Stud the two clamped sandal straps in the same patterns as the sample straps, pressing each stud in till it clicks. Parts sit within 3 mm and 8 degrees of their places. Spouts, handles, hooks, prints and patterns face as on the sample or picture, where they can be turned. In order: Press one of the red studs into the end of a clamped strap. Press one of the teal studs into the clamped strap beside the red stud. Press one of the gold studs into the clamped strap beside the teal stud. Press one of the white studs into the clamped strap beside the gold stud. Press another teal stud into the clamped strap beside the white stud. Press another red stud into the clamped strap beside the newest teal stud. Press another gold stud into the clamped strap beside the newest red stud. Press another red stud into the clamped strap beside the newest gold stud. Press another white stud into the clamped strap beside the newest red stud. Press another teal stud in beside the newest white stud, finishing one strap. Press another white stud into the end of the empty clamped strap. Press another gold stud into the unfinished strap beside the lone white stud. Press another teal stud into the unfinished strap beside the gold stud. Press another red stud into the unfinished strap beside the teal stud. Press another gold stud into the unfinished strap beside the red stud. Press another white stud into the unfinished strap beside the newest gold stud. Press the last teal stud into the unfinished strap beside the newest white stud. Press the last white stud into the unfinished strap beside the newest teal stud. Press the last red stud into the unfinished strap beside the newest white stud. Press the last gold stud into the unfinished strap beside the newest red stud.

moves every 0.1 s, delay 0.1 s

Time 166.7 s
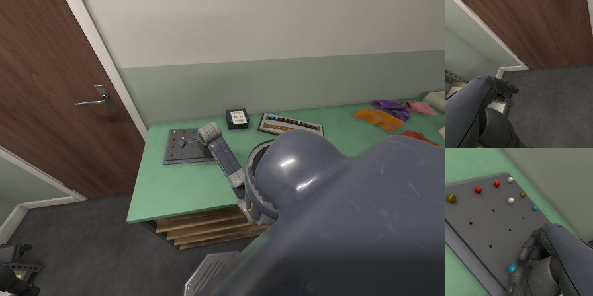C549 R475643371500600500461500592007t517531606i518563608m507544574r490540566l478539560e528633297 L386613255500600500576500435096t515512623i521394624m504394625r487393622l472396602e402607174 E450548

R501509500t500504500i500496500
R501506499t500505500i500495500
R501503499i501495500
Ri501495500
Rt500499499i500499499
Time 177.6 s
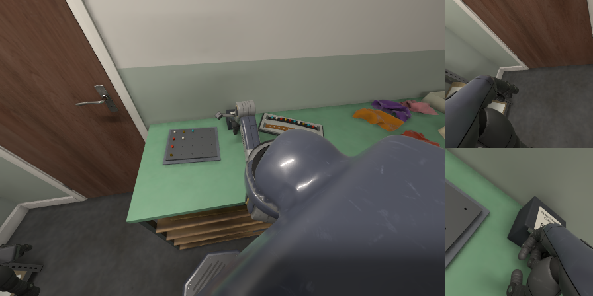C549 R508635400500600500487500599007t517531607i518563608m506543574r490540566l478539559e533627313 L386613255500600500576500435096t515512623i521394624m504394625r487393622l472396602e402607174 E450548

R449500496500492500500e492496509
R449500496500492500500
R450499496500493501500
R449499496500494501500
R449499496500494500500
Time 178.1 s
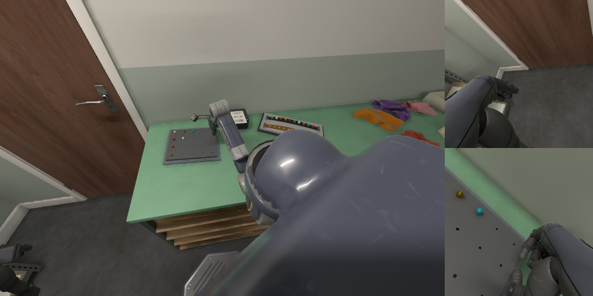C549 R482635399500600500475500597007t517531607i518563608m506543574r490540566l478539559e526624319 L386613255500600500576500435096t515512623i521394624m504394625r487393622l472396602e402607174 E450548

R449499496500493500500
R450499496501494501500
R450499496501494501500
R450500496500494500500
R450500496500495500500
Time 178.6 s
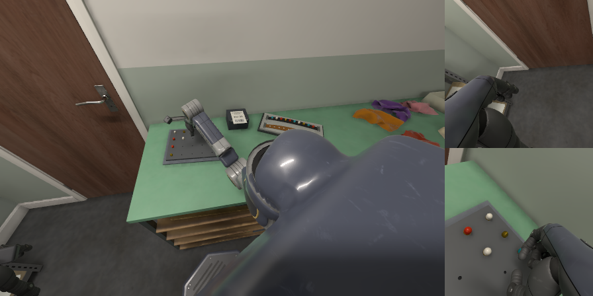C549 R450635397501600500462501593007t518531607i518563608m506543574r490540566l478539559e515618326 L386613255500600500576500435096t515512623i521394624m504394625r487393622l472396602e402607174 E450548

R453504496
R459508496
R473511497
R487512499
R496508499
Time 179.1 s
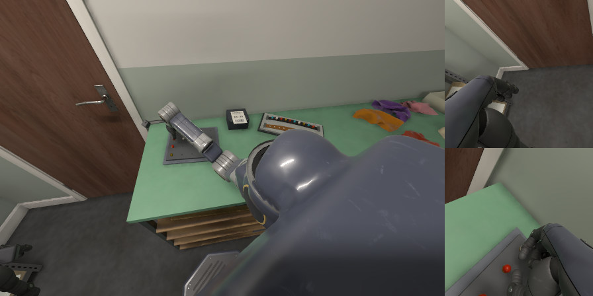C549 R434640396501600500461500592007t518531607i518563608m506543574r490540566l478539559e505613328 L387613255500600500576500435096t515512623i521394624m504394625r487393622l472396602e403607174 E450548

hold
hold
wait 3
R502500500
hold
R502499500
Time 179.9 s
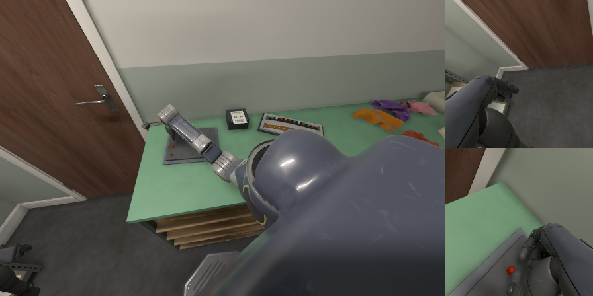C549 R434641396500600500461500592007t518531607i518563608m506543574r490540566l478539559e505614328 L386613255500600500576500435096t515512623i521394624m504394625r487393622l472396602e402607174 E450548

hold
hold
R501505498e503500501
R501510498
R501510499
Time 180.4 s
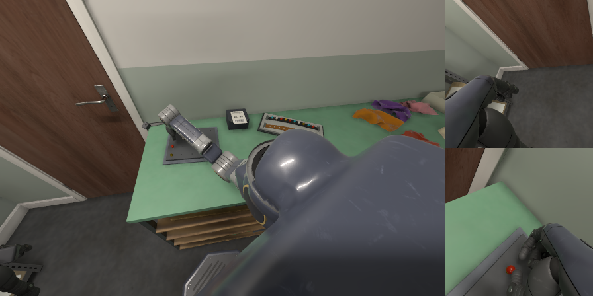C549 R434642396500600500461500592007t518531607i518563608m506543574r490540566l478539559e506614327 L386613255500600500576500435096t515512623i521394624m504394625r487393622l472396602e402607174 E450548

R500508499t500504500i500496500
R500506499t500505500i500495500
Ri500495500
R501500499i500495500
Rt500498499i500499499
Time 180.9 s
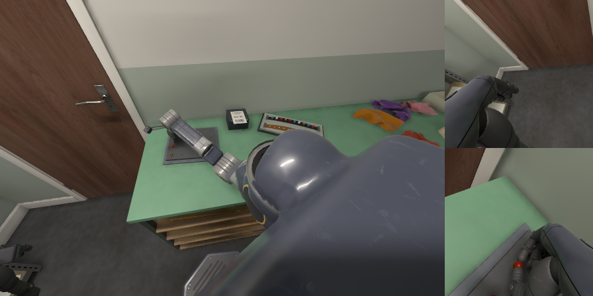C549 R434646396500600500461500592001t517535607i518559608m506543574r490540566l478539559e506615327 L386613255500600500576500435096t515512623i521394624m504394625r487393622l472396602e402607174 E450548

Rt501501498i501497498m500500499r500500498l500500499
Rt501504497i501495497m501500497r500500497l501500497
Rt501506497i501495497
Rt500507497i501493497m500500497r500500497l501501497
R501498500m500500497r500500497
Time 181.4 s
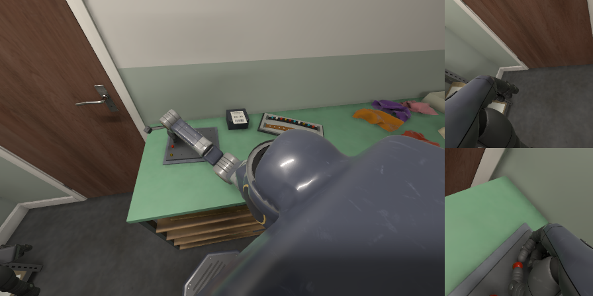C549 R434646396500600500461500592001t518534606i519558607m507543571r490540563l479540556e506615327 L386613255500600500576500435096t515512623i521394624m504394625r487393622l472396602e402607174 E450548

R501491500m500500497l500500498
R501481500t501507497m500500497r500500497l500500498
R504467500500502500500
R509458500500504500500m500500497r500501497l500501498
R522460501500505500500
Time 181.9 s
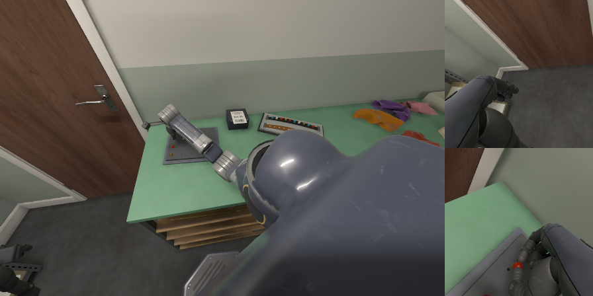C549 R435635396500600500463500593001t518534606i518558608m507543567r490540559l479540553e505612329 L386613255500600500576500435096t515512623i521394624m504394625r487393622l472396602e402607174 E450548

R534467502500505500500m500500497r500501498l500501498
R544480503500505500500
R550492504500506500500
R552498504499506500500m500502499r500501499
R552499503499506500500e524510494
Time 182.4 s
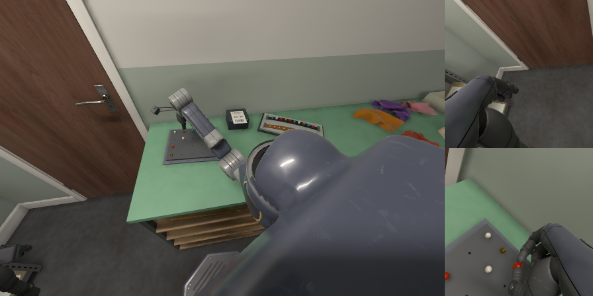C549 R460623398500600500474500597001t518534606i518558608m507544563r490541557l478541551e515616328 L386613255500600500576500435096t515512623i521394624m504394625r487393622l472396602e402607174 E450548

R552500503500507500500e524509493
R552500504500507499500r499502499
R552499504500507499500
R551500503500507500500
R551500504500507500500
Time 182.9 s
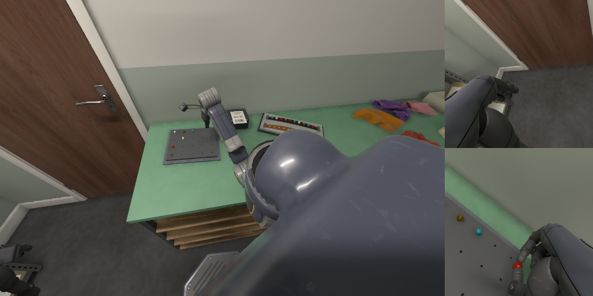C549 R489623400500600500488500599002t518534606i518558608m507545563r489543556l478541551e527621323 L386613255500600500576500435096t515512623i521394624m504394625r487393622l472396602e402607174 E450548

R551499504500507500500
R552499504500507500500
R552500503500507499500
R552499503500507499500
R551499504500507500500
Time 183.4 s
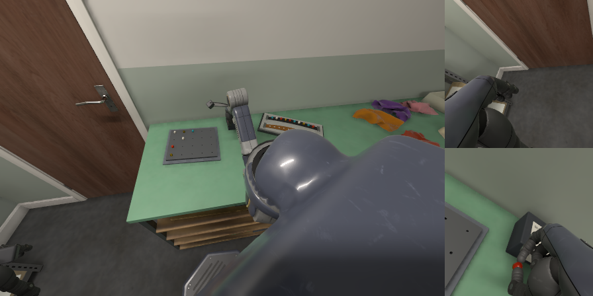C549 R515623402500600500500500600002t518534606i518557608m507545563r489543556l478541551e534623320 L386613255500600500576500435096t515512623i521394624m504394625r487393622l472396602e402607174 E450548

R551500504500507500500e516498498
R552499503500507500500
R552499503500507500500
R551499504500507500500
R551499503500507499500
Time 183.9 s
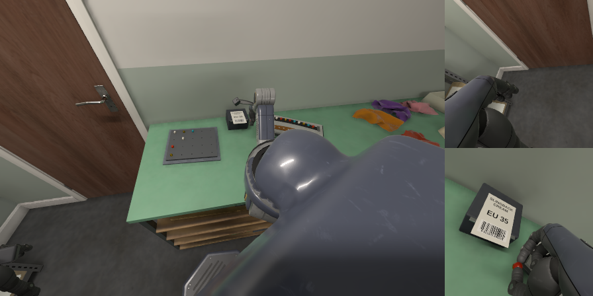C549 R543624404499600500513500599002t518534606i518557608m507545563r489543556l478541551e542621319 L386613255500600500576500435096t515512623i521394624m504394625r487393622l472396602e402607174 E450548

R551499503500507499500
R551499503500507500500
R552499503501506500500
R552499503501506499500
R551499503500506499500
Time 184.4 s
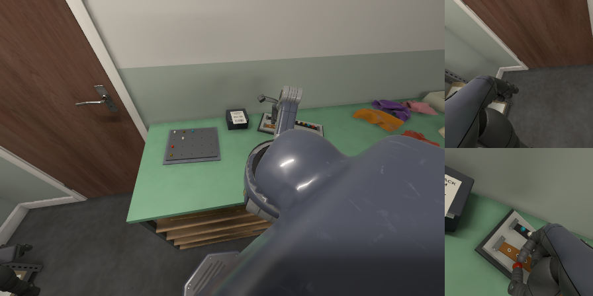C549 R572624407500600500526500597002t518534606i518557608m507545563r489543556l478541551e550616321 L386613255500600500576500435096t515512623i521394624m504394625r487393622l472396602e402607174 E450548

R551499503500506500500e520486505
R551500503501506500500e521485504
R550504503501505500500
R547510503500504499500
R537522502500503499500
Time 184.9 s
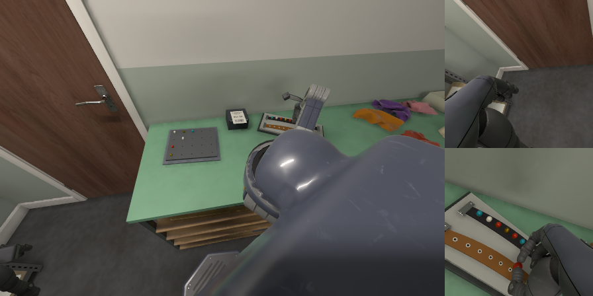C549 R603626409500600499536501593002t518534606i518557608m507545563r489543556l478541551e561608324 L386613255500600500576500435096t515512623i521394624m504394625r487393622l472396602e402607174 E450548

R525531501
R512529500
R503520499
R500510498
R500502499
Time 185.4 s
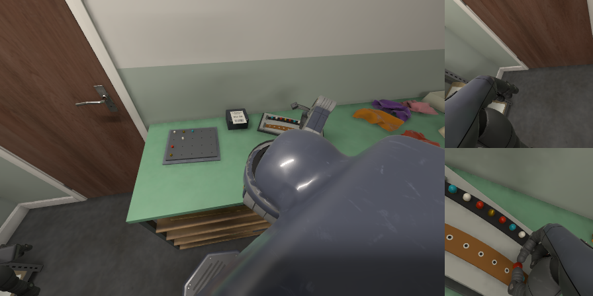C549 R610639409500600499537501593002t518534606i518557608m507545563r489543556l478541551e561608323 L386613255500600500576500435096t515512623i521394624m504394625r487393622l472396602e402607174 E450548

R500499499
hold
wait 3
R499498498
hold
hold
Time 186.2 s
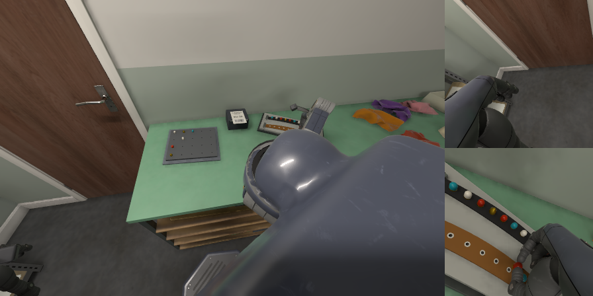C549 R610639409500600500537500593002t518534606i518557608m507545563r489543556l478541551e561609323 L386613255500600500576500435096t515512623i521394624m504394625r487393622l472396602e402607174 E450548

hold
R500503500
R499507500
R499507499
R500506499
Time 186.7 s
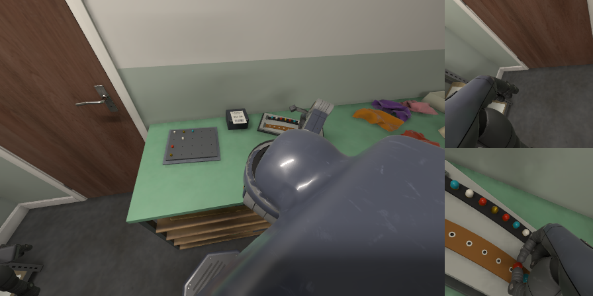C549 R609641410500600500537500593002t518534606i518557608m507545563r489543556l478541551e561609322 L386613255500600500576500435096t515512623i521394624m504394625r487393622l472396602e402607174 E450548

R500505499
R500504499
hold
hold
hold
R500500499t502512494i503488492m500500501r500499501
